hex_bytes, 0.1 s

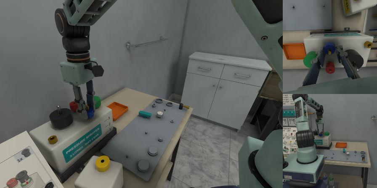R -186 293 410, -1 100 0, -31 -1 -95, 33. Base. Camera 1232, 2 47 88, 100 -3 0

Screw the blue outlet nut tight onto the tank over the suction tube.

7FC8018017F580A956D8D800800800
